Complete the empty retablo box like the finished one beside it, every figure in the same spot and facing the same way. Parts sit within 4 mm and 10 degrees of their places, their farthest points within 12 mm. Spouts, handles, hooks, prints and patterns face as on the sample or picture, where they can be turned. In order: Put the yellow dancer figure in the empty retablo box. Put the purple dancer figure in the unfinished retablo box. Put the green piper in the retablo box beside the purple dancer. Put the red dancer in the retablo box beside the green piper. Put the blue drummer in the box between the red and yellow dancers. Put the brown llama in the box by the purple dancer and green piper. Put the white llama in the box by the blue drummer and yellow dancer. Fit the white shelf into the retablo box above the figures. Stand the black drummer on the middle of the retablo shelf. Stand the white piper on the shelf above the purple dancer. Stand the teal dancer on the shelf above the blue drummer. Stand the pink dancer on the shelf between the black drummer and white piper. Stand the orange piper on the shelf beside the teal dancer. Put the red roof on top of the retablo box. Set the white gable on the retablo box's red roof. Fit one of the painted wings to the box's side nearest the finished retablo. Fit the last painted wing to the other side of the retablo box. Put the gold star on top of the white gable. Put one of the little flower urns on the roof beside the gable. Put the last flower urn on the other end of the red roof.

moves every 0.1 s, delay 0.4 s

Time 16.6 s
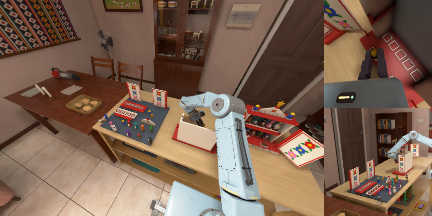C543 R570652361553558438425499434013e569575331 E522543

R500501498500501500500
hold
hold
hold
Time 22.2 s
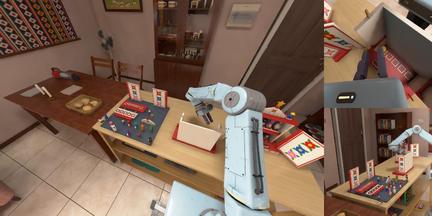C543 R573628354545556431417498445020e570559321 E522543

R502494491500501500500
R504502491500501500500
R504505493
R502504496
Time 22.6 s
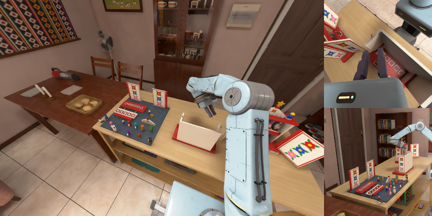C543 R570611352544557431416498445020e564549314 E522543

hold
hold
hold
B500501501
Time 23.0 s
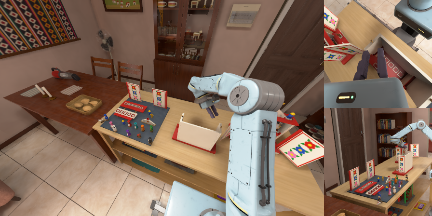C543 R572610349543558431416498446020e566547312 E522543

B500505508
B500514522
B500524538
R498500500500500500500 B501532551
R499500500 B503537561
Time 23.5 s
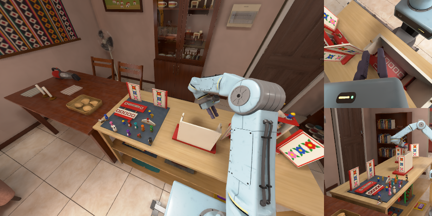C543 R572611348543558431416498446020e567547311 E522543

B504541567
B506541569
B509539567
B509534560
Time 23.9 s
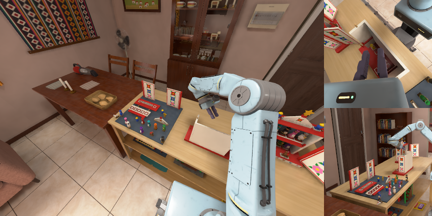C543 R572611348543558431416498446020e570547310 E522543

B508528550
B507520538
B505511523
hold
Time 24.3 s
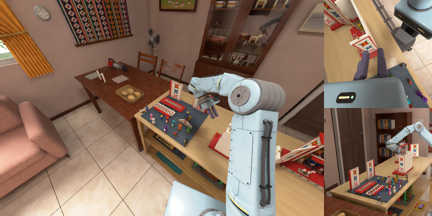C543 R572611348543558431416498446020e570547310 E522543

hold
hold
hold
hold
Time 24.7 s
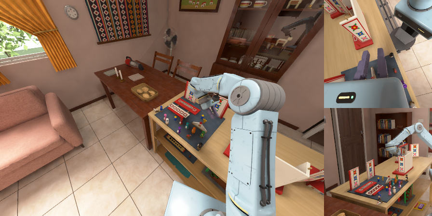C543 R572611348543558431416498446020e567547311 E522543

hold
R497499502500498499500
R494497503499496499500
R489497504499494498500
R487498504499492497500
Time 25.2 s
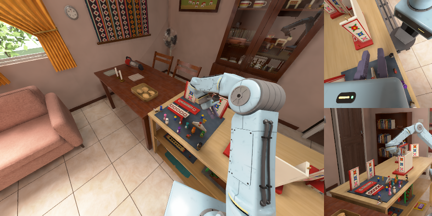C543 R572611348543558431416498446020e567547312 E522543

R487499503499492498500
R488499502499493498500
R488500502499493498500
R484502502499491497500
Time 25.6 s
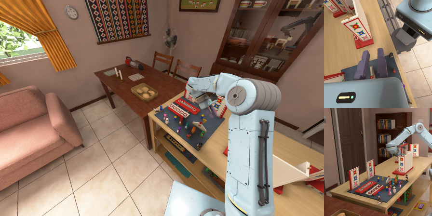C543 R569610349548556433419499441020e563547312 E522543

R481506503499489497500
R480509504499488497509
R483510503499489497500
R488509502499492498500
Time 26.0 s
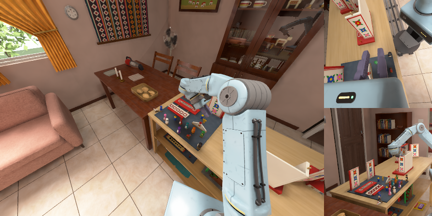C543 R563610351557554438426501433020e558547312 E522543

R490508502499494499500
R489510502499493498500
R484515503499490498500e493508507
R480519504499487498500e491511509
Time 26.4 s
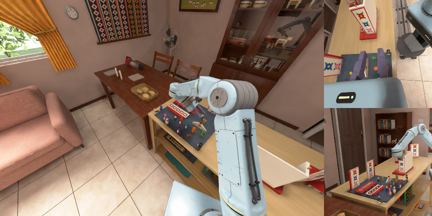C543 R556613352570550448439503421029e551548313 E522543

R481520504499487498500
R483517503499489498500
R488513502500492499500
R491510502500494499500
